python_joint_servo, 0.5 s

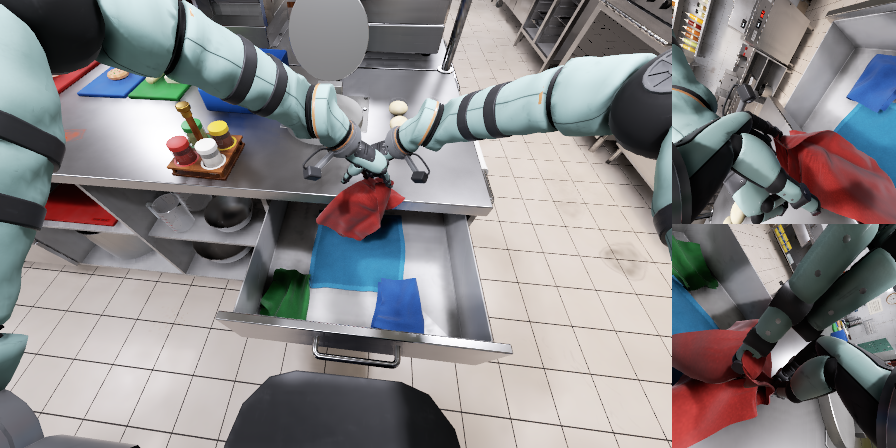R joints 112 32 -127 70 -3 25 79, 617 -17 878, 26 2 -97, 8 100 4, 0, tips 13 30 105, 16 41 105, 4 31 102. L joints 125 34 -128 88 -11 20 92, 546 -16 926, 26 1 -97, 2 100 2, 59, tips 12 10 103, 13 -87 105, 5 -36 62. Torso joints 215. Base. Head 6 46. Camera 156 8 1326, 57 7 -82, 10 -100 -2
right.servo_j([1.956, 0.552, -2.221, 1.222, -0.058, 0.443, 1.385])
right.gripper.move(0.000)
right.move_thumb(0.013, 0.030, 0.105)
right.move_index(0.016, 0.041, 0.105)
right.move_middle(0.004, 0.031, 0.102)
left.servo_j([2.176, 0.589, -2.239, 1.544, -0.186, 0.342, 1.611])
left.gripper.move(0.059)
left.move_thumb(0.012, 0.010, 0.103)
left.move_index(0.013, -0.087, 0.105)
left.move_middle(0.005, -0.036, 0.062)
torso.move(0.215)
base.move(0.000, 0.000, 0.000)
head.move(0.098, 0.799)

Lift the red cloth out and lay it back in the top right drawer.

right.servo_j([1.953, 0.550, -2.220, 1.218, -0.058, 0.442, 1.384])
right.move_thumb(0.015, 0.053, 0.096)
right.move_index(0.016, 0.028, 0.100)
right.move_middle(0.005, 0.032, 0.102)
left.servo_j([2.190, 0.604, -2.238, 1.586, -0.180, 0.321, 1.616])
left.gripper.move(0.063)
left.move_thumb(0.013, 0.010, 0.103)
left.move_index(0.015, -0.098, 0.100)
head.move(0.100, 0.799)
